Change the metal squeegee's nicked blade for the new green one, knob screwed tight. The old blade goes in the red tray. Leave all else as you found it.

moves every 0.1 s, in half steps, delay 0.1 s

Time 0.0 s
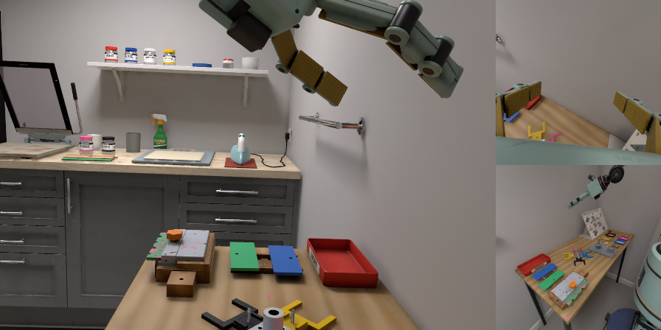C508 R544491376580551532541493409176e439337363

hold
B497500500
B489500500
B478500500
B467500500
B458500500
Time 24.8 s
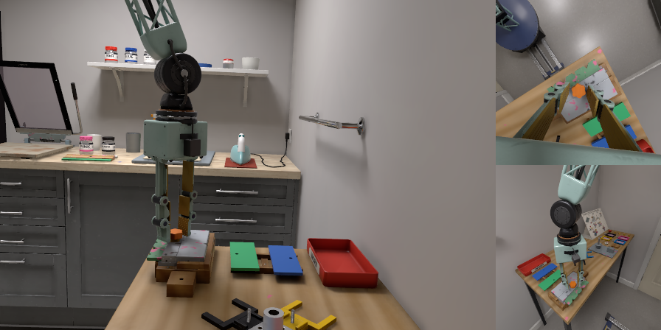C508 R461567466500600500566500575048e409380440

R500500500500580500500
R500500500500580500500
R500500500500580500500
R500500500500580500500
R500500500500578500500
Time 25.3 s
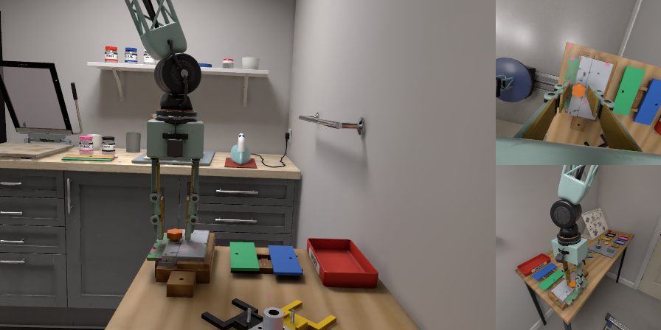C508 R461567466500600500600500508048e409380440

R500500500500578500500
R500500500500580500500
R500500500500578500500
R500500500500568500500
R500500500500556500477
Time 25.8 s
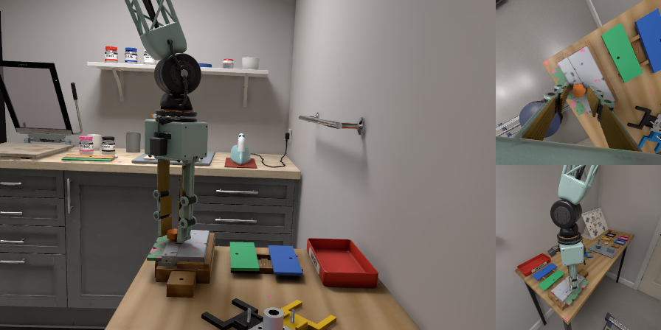C508 R461567466500600500579500438048e409380440

R500500500500536500500
hold
R500500500500482500500
R500500500500458500500
R500500500500438500500
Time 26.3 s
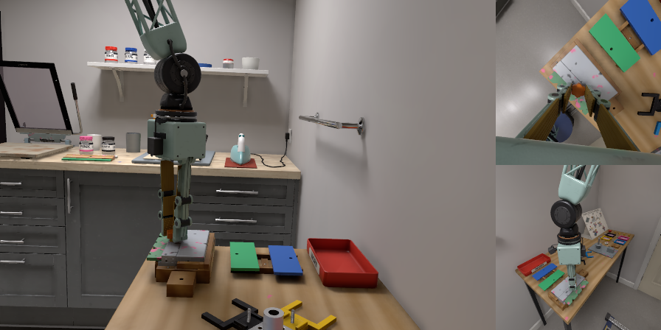C508 R461567466500600500571500429036e409380440

R500500500500426500500
R500500502500420500500
R500500502500418500500
R500498500500420498500
R500498500500420498500
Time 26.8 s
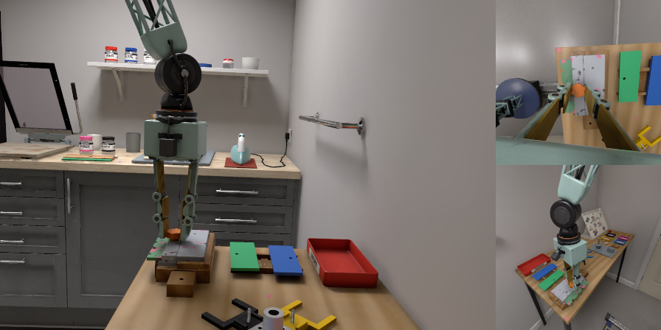C508 R461567466500600500600500494036e409380440

R500500500500420500500
R500500500500420500500
R500500500500420500500
R498500500500418498500
R498500500500418500500
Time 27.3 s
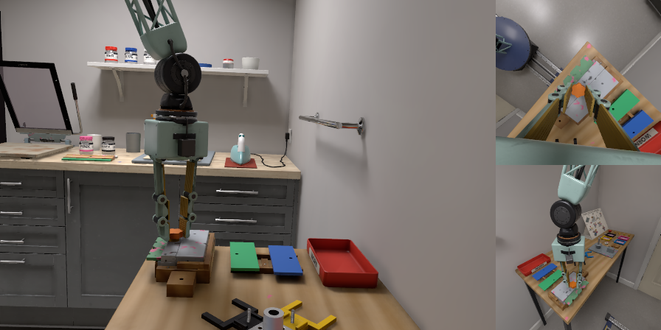C508 R461567466500600500575500566036e409380440

R498500500500420500500
R500500500500420500500
R498500500500420500500
R498500500500420500500
R498500500500418500500
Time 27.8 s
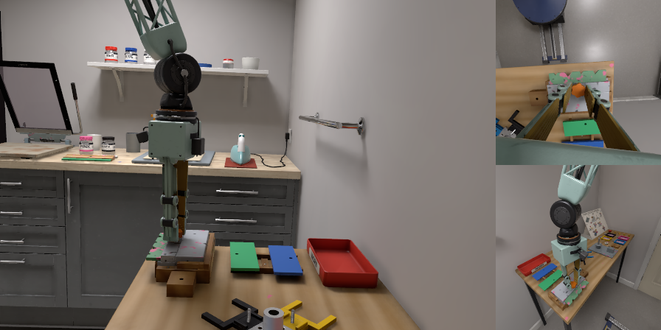C508 R461567467500600500508500600036e409380440

R498500500500418500500
R498500498500420500500
R498500498500420500500
R498498498500420500500
R498498500500420502500
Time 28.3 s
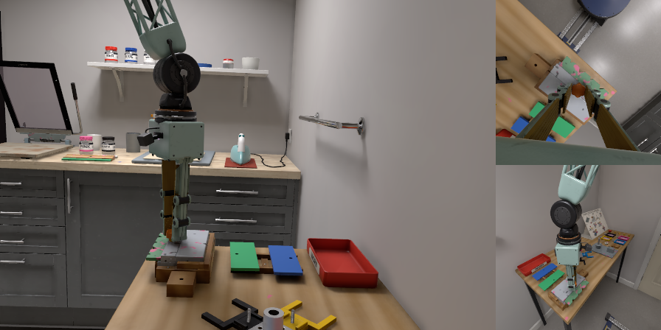C508 R461567467501600500435500576036e409380440

R498500500500418502500
R498500498500418500500
R500500498500420500500
R500500498500420502500
R500500498500420500500
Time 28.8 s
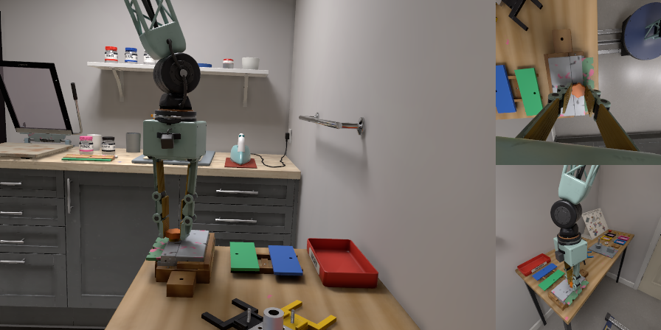C508 R461567467500600500400500508036e409380440

R500500498500420500500
R500500498498420500500
R500500498498420500500
R502500498500420500500
R502498498500420500500
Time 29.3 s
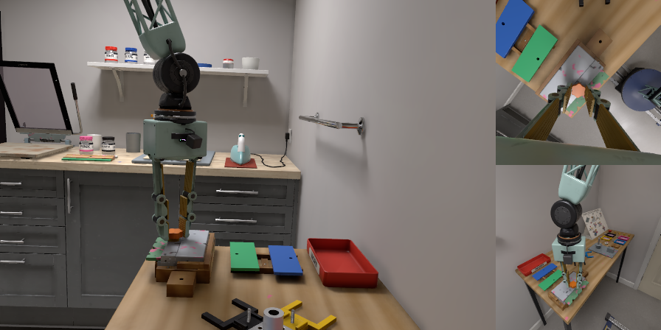C508 R461567467500600500423500436036e409380440

R502498498498420500500
R500500500498418500500
R500500500500418500500
R500500500500422500500
R500500500500432500500
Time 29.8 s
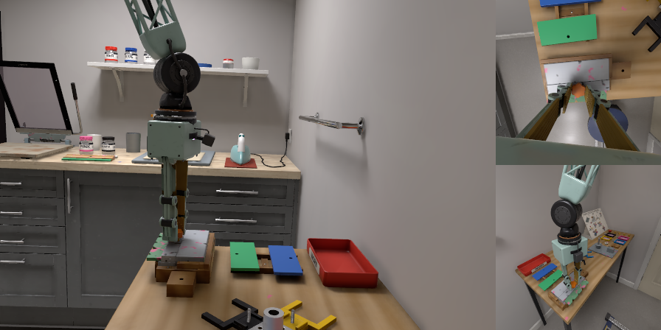C508 R461567466500600500490500400036e409380440

R500498500500446500500
R502498500500468500500
hold
hold
hold
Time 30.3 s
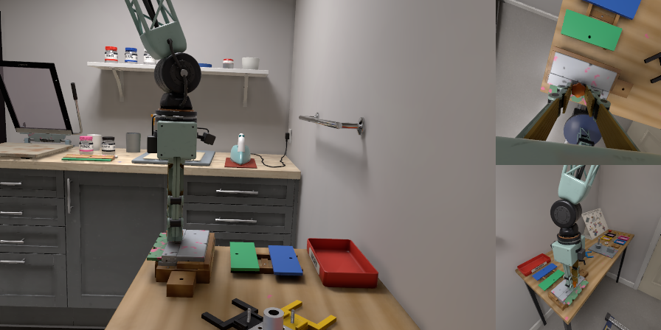C508 R461567467500600500524500403036e409380440

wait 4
R500498500500500500512
R500498500500506500500
R500498498500526500500
R500498498500546500500
R500500500500564500500
R500500502498574500500
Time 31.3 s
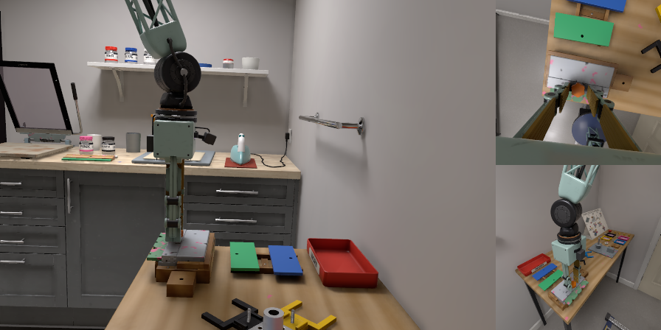C508 R461566466500600500505500400048e409379440

R500500500498578500500
R500500500500580500500
R500500500500580500500
R500500500500580500500
R500500500500580500500
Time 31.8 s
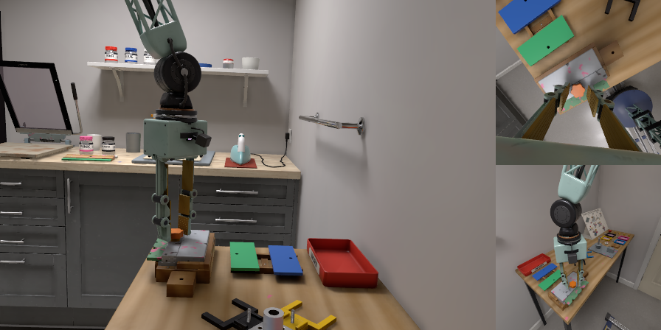C508 R461566466500600500436500424048e409380440

R500500500500580500500
R500500500500580500500
R500500500500578500500
R500500500500578500500
R500500500500580500500
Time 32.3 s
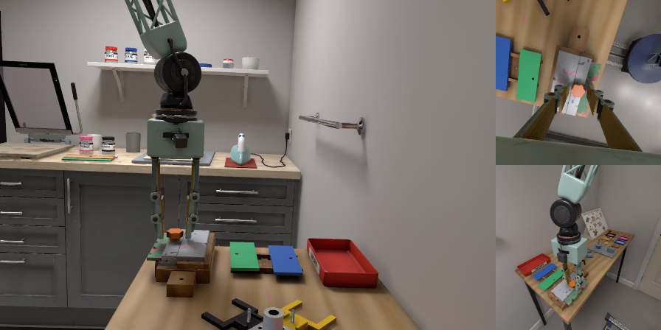C508 R461566466500600500401500490048e409380440

R500500500500580500500
R500500500500580500500
R500500500500580500500
R500500500500578500500
R500500500500578500500
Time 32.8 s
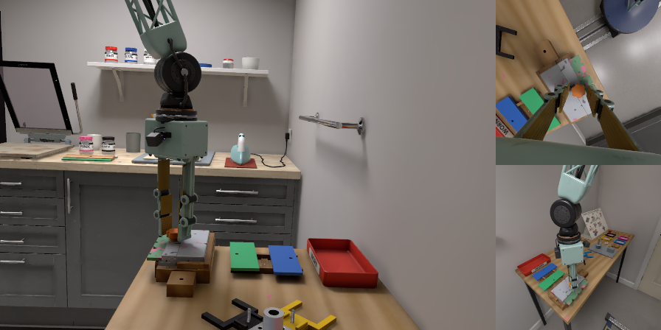C508 R461566466500600500422500562048e409380440

R500500500500580500500
R500500500500580500500
R500500500500580500500
R500500500500580500500
R500500500500580500500
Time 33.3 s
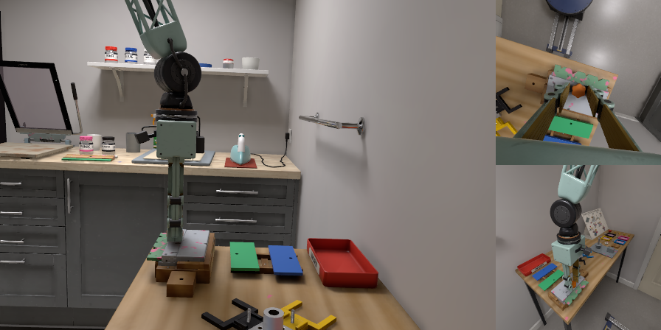C508 R461566466500600500487500599048e409380440

R500500500500578500500
R500500500500578500500
R500500500500580500500
R500500500500580500500
R500500500500580500500
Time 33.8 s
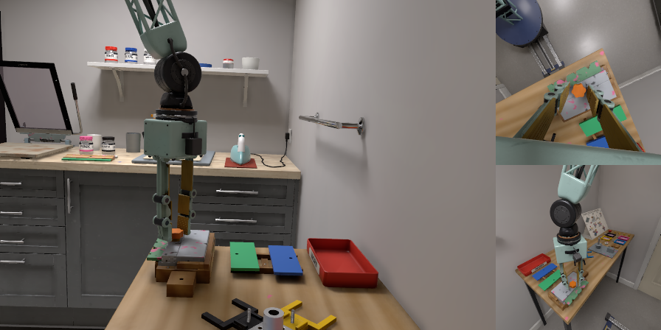C508 R461566466500600500560500580048e409380440

R500500500500580500500
R500500500500580500500
R500500500500578500500
R500500500500578500500
R500500500500580500500
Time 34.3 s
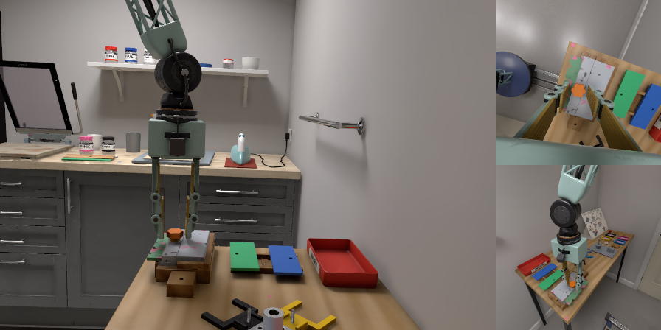C508 R461566466500600500599500516048e409380440

R500500500500580500500
R500500500500580500500
R500500500500578500500
R500500500500570500500
R500500500500556500477
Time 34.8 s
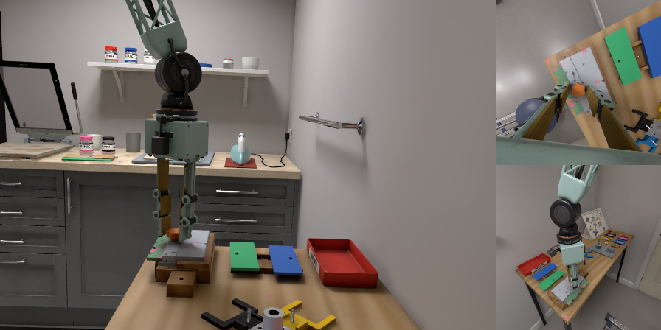C508 R461566466500600500582500443048e409380440

R500500500500534500500
hold
R500500500500484500500
R500500500500458500500
R500500500500438500500
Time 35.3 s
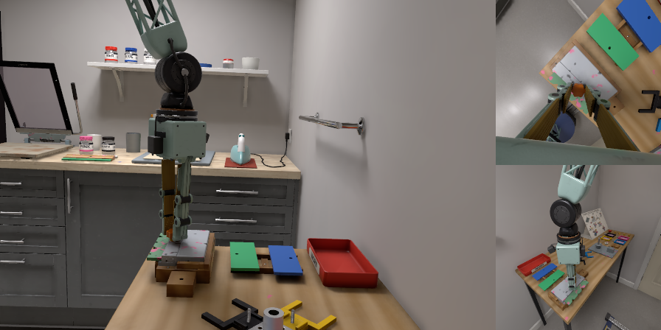C508 R461566466500600500567500426035e409380440

R500500500500426500500
R500500500500420500500
R500500500500418500500
R500500500500420500500
R500500500500420500500
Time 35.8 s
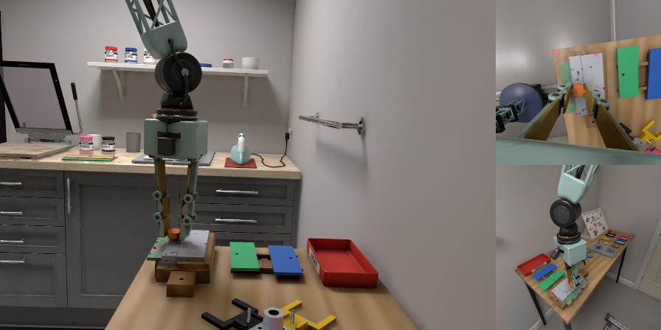C508 R462566466500600500599500486035e409380440

R498500500500418500500
R498500500500418500500
R500500500500420500500
R500500500500420500500
R500500500500420500500
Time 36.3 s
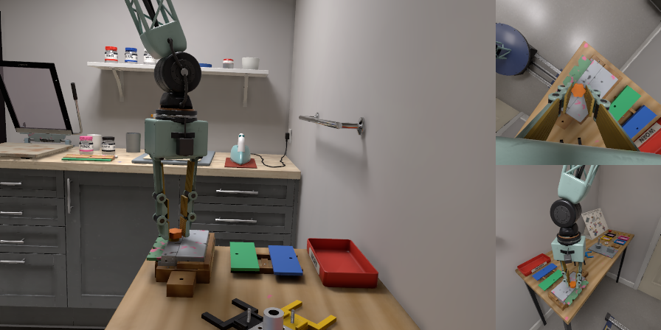C508 R461566466500600500580500560035e409380440

R500500500500420500500
R500500500500420500500
R500500500500420500500
R500500500500418500500
R500500500500418500500
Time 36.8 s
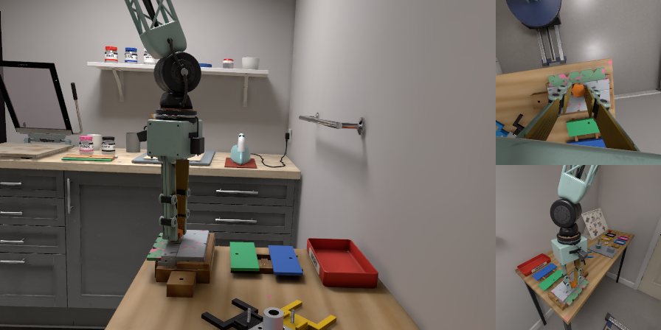C508 R461566466500600500516500599035e409380440

R500500500500420500500
R500500500500420500500
R500500500500420500500
R500500500500420500500
R500500500500418500500
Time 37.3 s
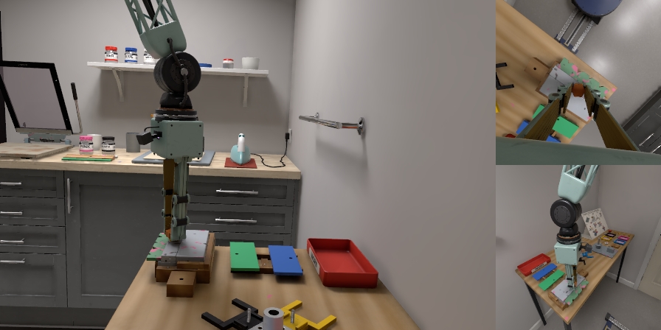C508 R461566467500600500442500581035e409379440

R500500500500418500500
R500500500500420500500
R500500498500420500500
R500500500500420500500
R500500500500420500500
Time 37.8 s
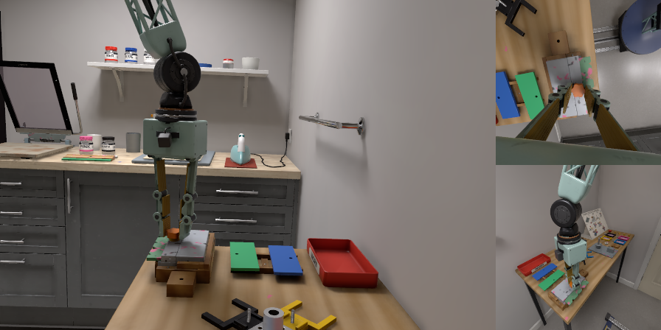C508 R461566467500600500401500517035e409379440

R500500500500418500500
R502500498500418500500
R502500498500420500500
R502500500500420500500
R500500500500418500500
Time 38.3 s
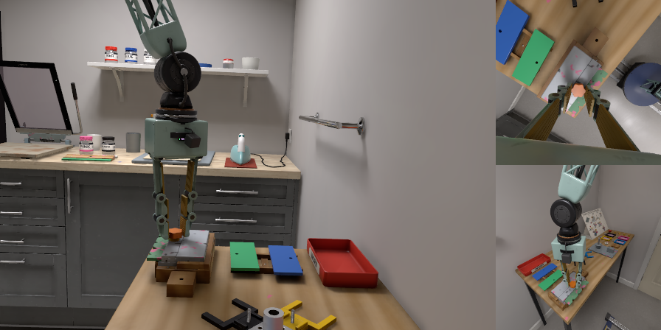C508 R461566467500600500418500443035e409379440

R500500500498418500500
R500500500500420500500
R500500500500420500500
R500500498500420500500
R500500500500430498500
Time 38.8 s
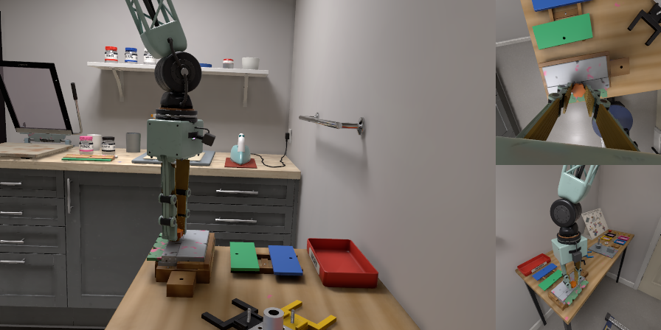C508 R461566466500600500482500402035e409379440

R500500500500446500500
R500500500500470500500
R502500500500490500500
hold
hold
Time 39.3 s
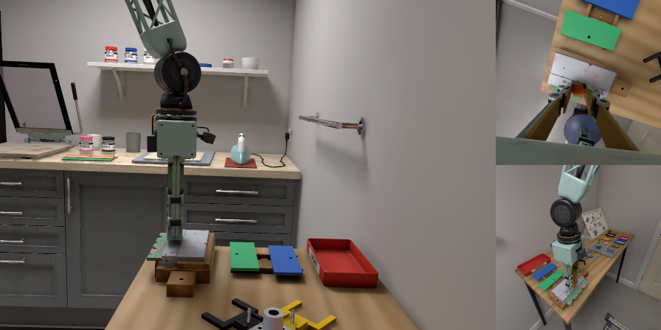C508 R461566466500600500523500403035e409379440

hold
R500500500500502500513
R500500500500506500500
R500500500500522500500
R500500500500542500500
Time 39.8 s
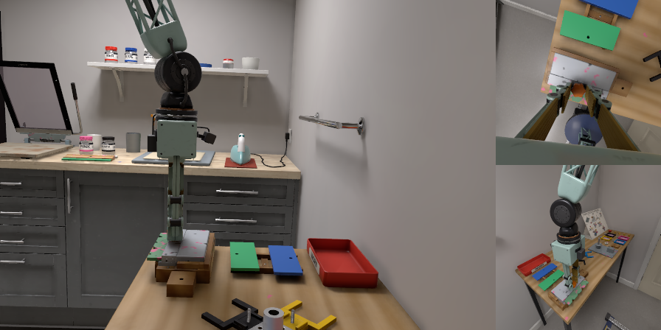C508 R461566466500600500519500402046e409379440

R500500500500562500500
R500500500500574500500
R500500500500578500500
R500500500500578500500
R500500500500578500500
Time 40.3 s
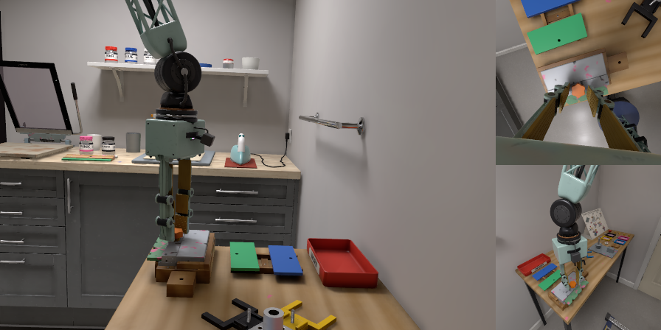C508 R461566467500600500457500410048e409379440

R500500500500578500500
R500500500500578500500
R500500500500578500500
R500500500500578500500
R500500500500578500500
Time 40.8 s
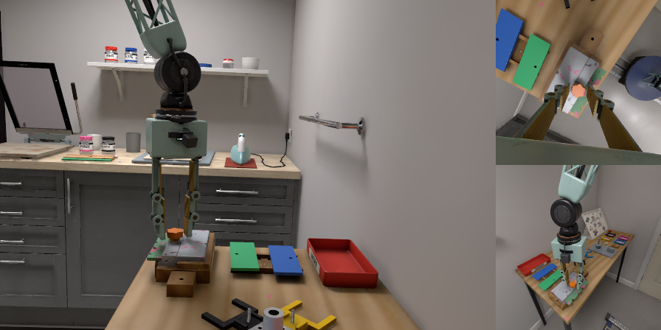C508 R461566466500600500407500464048e409379440

R500500500500578500500
R500500500500578500500
R500500500500578500500
R500500500500578500500
R500500500500576500500
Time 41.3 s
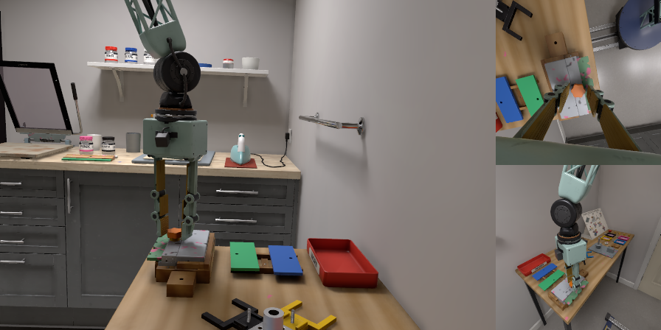C508 R461566466500600500407500538048e409379440

R500500500500566500500
R500500500500552500500
R500500500500528502500
hold
R500500500500500500500
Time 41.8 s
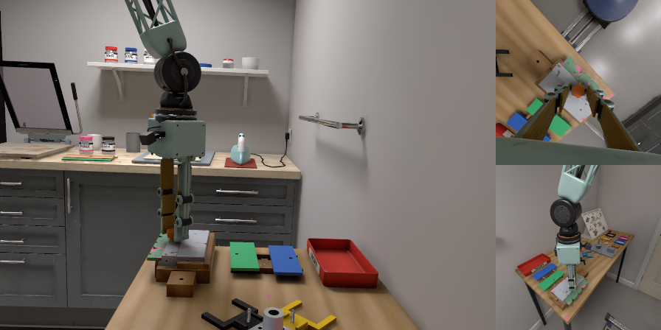C508 R461566466500600500435500576048e409379440

R500500500500500500477
hold
hold
hold
hold
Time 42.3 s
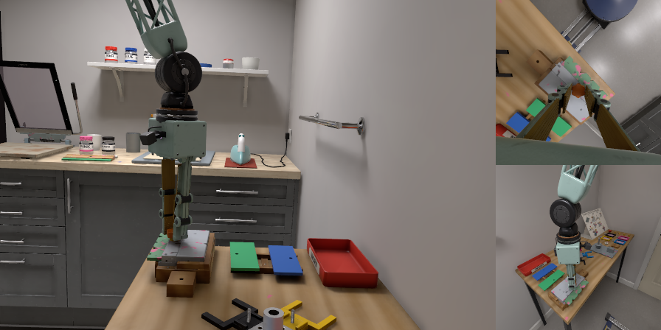C508 R462566466500600500435500576036e409380440

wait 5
R498500500
hold
hold
R500502500
hold
R500502500500496500500
R500502500500478500500
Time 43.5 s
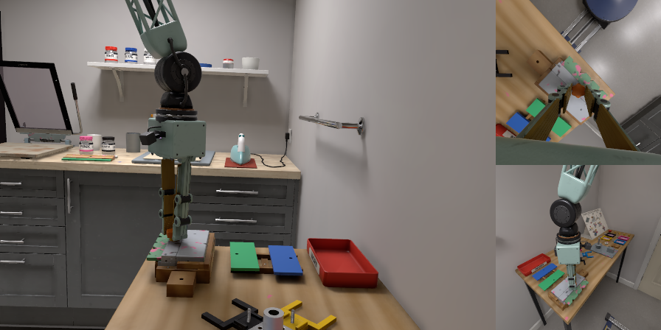C508 R461566466500600500434500575035e409380440

R500502500500458500500
R500502500500438500500
R500502500500424500500
R500502500500420500500
R500502500500418500500
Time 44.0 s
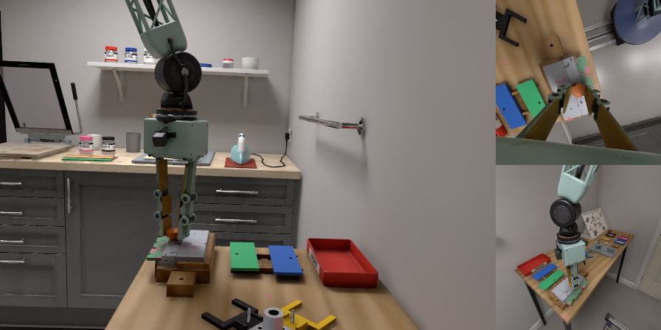C508 R461566466500600500405500532035e409380440

R500502500500418500500
R500502500500418500500
R500502500500418500500
R500502500500420500500
R500502500500420500500
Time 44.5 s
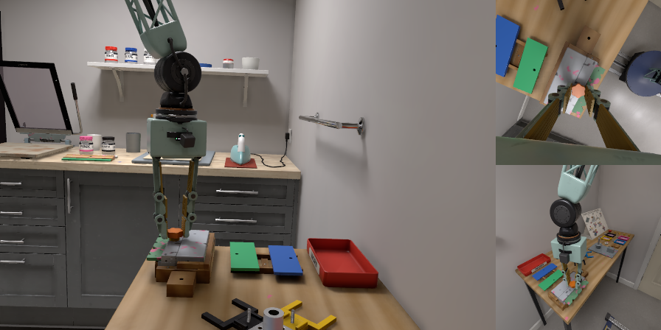C508 R461566466500600500410500457035e409379440

R500502500500418500500
R500500500500418500500
R500500500500418500500
R500500500500426500500
R500500500500438500500
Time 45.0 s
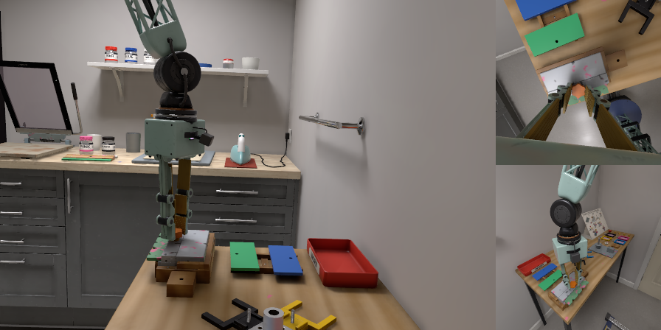C508 R461566466500600500466500406035e409379440

R500498500500460500500
R500494500500482500500
R500490500
R500486500
R500484500
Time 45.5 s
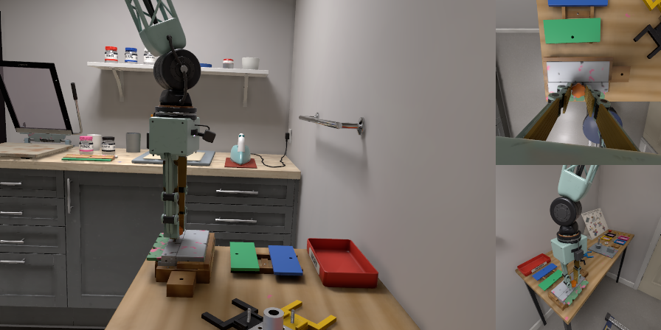C508 R461565466500600500491500400035e408378440

R500482500
R500484500
R500490500
R500496500
R500498500
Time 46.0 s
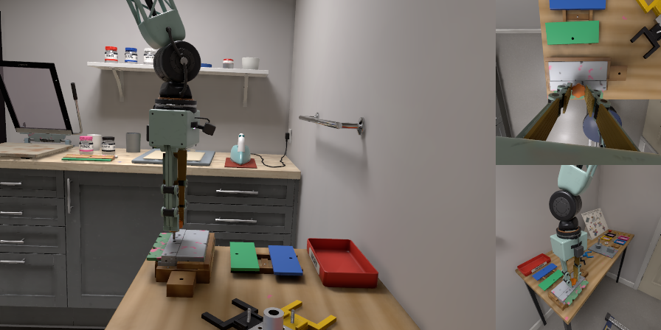C508 R461561466500600500491500400035e406376439

hold
hold
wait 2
R502496498500502500500
R502492496500504500500
R503488488500510500500
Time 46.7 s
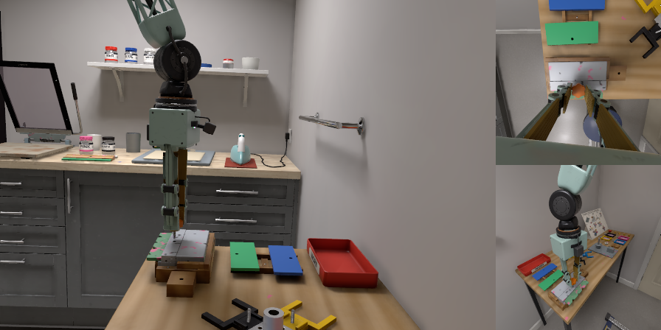C508 R461560466500600500489500401035e406375439

R506488480500518500500
R509492473500526500500
R509496467500532502500
R509500463500534500500
R512502461500536500500
